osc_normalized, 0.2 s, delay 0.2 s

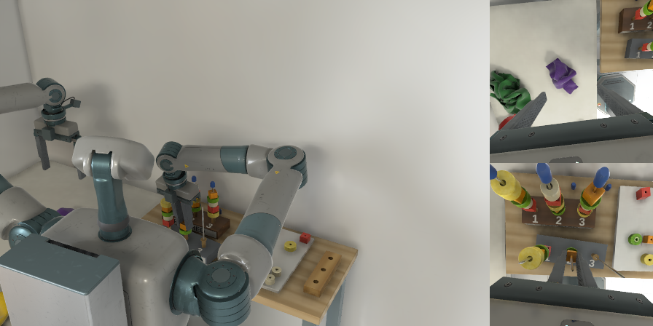R 517 112 91, 17 -2 -99, -16 -99 0, 23. L 446 495 229, 0 0 -100, 0 -100 0, 128. Base. Camera -693 -616 1090, 80 35 -49, 40 -91 1

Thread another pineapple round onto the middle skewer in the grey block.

[-0.001, 0.004, -0.003, -0.002, 0.004, -0.001, 0.45, 0.000, 0.000, 0.000, 0.000, 0.000, 0.000, -1.00, 0.000, 0.000, 0.000]
